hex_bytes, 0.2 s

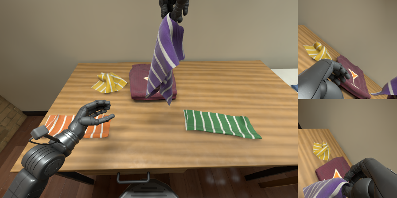R 57 101 344, 0 100 0, -48 0 88, 0, tips 17 43 124, 21 59 124, 4 53 126, -12 51 122, -28 53 109. L -153 373 266, 89 17 43, 44 0 -90, 46, tips 14 -17 125, 21 -77 125, 4 -77 125, -12 -78 122, -28 -80 109. Base. Head 0 46. Camera 1374, 0 76 65, 100 0 0

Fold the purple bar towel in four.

81A83B80C8077FD800FFF8008008008008008008008008008008008008008008007EA7D17EA7FD8027F485C80080080080080080080080080080080080080080080080D811804800800
